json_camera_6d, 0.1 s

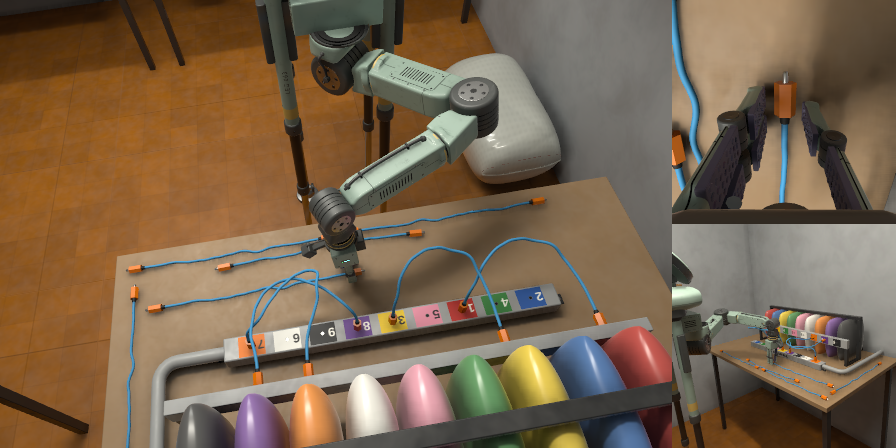R 32 103 1177, 16 51 84, 18 82 -54, 30. Base. Camera 1078, -5 -53 -85
{"arm": {"position": [0.032, 0.103, 1.177], "rotation": [0.971, -0.236, -0.040, 0.178, 0.825, -0.536], "gripper": 0.030}, "base": [0.000, 0.000, 0.000]}

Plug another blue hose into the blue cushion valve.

{"arm": {"position": [0.032, 0.106, 1.181], "rotation": [0.971, -0.235, -0.039, 0.178, 0.823, -0.539], "gripper": 0.030}, "base": [0.000, 0.000, 0.000]}
